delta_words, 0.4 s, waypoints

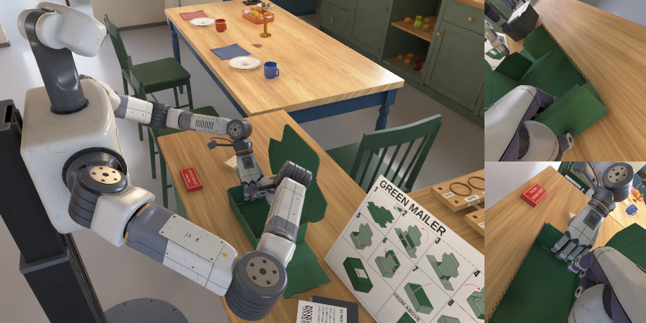R 63 793 835, -2 100 4, -31 -5 95, 70, tips 15 -12 123, 16 102 125, 6 44 74, -10 40 67, -21 39 60. L -3 892 1003, 0 100 0, -32 0 95, 3, tips 17 -47 121, 22 -66 125, 4 -65 124, -12 -65 121, -28 -63 109. Base. Camera 1700, -1 60 80, 100 2 0

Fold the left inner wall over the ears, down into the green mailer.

R left 4 down 31 away 37 tipnear 1 open 1t500500500i500504498m500501501r500500500l500500499 L left 9 away 17 cw 1 close 3t500476486i497520493m500510496r499502499l500501500 B500500500
